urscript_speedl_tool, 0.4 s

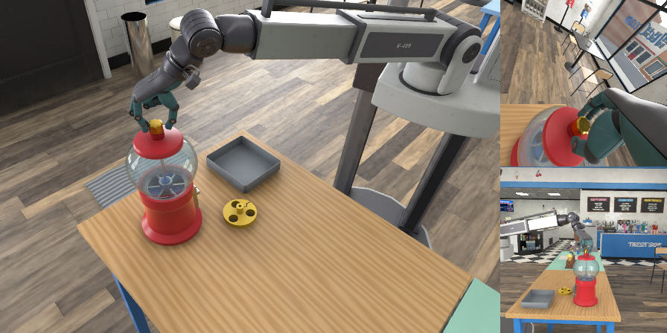R -190 488 649, 1 100 1, -100 1 -6, 34, tips 15 23 121, 24 72 123, 6 73 123, -8 29 69, -17 31 60. Base. Camera 835, 2 68 73, 100 -3 0

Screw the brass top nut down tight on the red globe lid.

speedl(in_tool([-0.002, 0.001, -0.001, 0.00, 0.01, -1.90]), a=5)
rq_move(160)
set_thumb([0.000, 0.000, 0.000])
set_index([0.000, 0.000, 0.000])
set_middle([0.000, 0.000, 0.000])
set_ring([0.000, 0.003, 0.012])
set_little([-0.001, 0.002, 0.013])
set_base([0.000, 0.000, 0.000])
